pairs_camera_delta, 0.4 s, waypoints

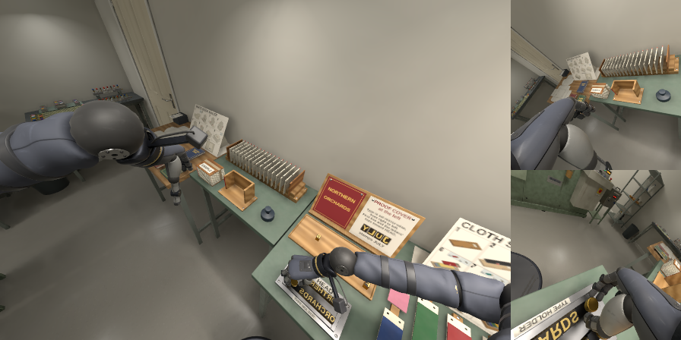R 144 401 611, 1 76 65, -98 -12 15, 27, tips 16 26 124, 24 68 125, 6 68 125, -10 40 66, -21 39 59. L -182 30 427, 0 76 65, 10 64 -76, 96, tips 15 12 123, 21 -106 124, 4 -106 125, -13 -107 122, -28 -104 102. Base. Camera 1618, 0 -76 -65

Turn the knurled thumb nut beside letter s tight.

R: position x=-2 y=-1 z=+1 rotation rx=-0.6 ry=-32.4 rz=-27.1 grip=+1 thumb thumb_x=+0 thumb_y=+0 thumb_z=+0 index index_x=+0 index_y=-1 index_z=+0 middle middle_x=+0 middle_y=+0 middle_z=+0 ring ring_x=+0 ring_y=-1 ring_z=+0 little little_x=+0 little_y=+0 little_z=+0 | L: position x=-1 y=+0 z=+0 | base forward=+0 left=+0 turn_left=+0.0
